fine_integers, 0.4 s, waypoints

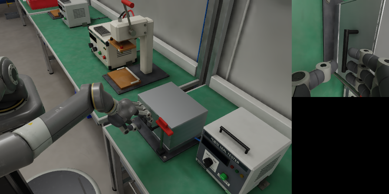R 485 -206 149, 63 0 -78, 78 0 63, 18, tips 0 -17 174, 30 24 179, 0 24 179, -30 24 179. Camera 152 -762 810, 42 65 -63, 84 -54 1
48467,-20622,14881,18258,18266,6455,1762,0,-1729,17389,3034,2357,17866,0,2363,17881,-3034,2364,17892

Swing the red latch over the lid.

47741,-23148,15534,18018,17999,6816,2991,0,-2735,17534,3034,2557,17766,0,2663,17796,-3034,2564,17792
